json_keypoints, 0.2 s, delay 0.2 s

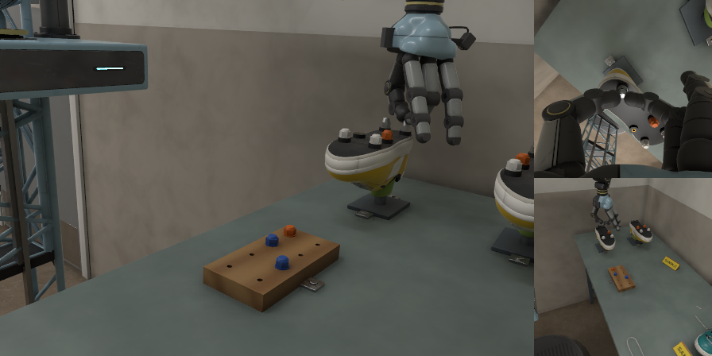R 596 436 960, 0 1 -100, 71 -71 -1, 4, tips 0 -15 158, 30 95 177, 0 12 160, -30 108 170. Camera 819 -349 1083, -52 80 -30, 83 55 6
{"arm": {"points": [596.4, 434.3, 1080.0, 587.8, 444.1, 960.1, 604.6, 427.2, 959.9], "thumb": [0.0, -15.5, 158.3], "index": [30.3, 94.7, 176.6], "middle": [0.0, 11.7, 160.2], "ring": [-30.3, 108.1, 170.3]}}

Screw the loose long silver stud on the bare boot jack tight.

{"arm": {"points": [596.6, 435.1, 1079.7, 590.9, 444.2, 959.8, 601.7, 427.4, 959.7], "thumb": [0.0, -1.6, 149.0], "index": [30.3, 94.6, 176.7], "middle": [0.0, -9.9, 146.1], "ring": [-30.3, 108.7, 169.7]}}
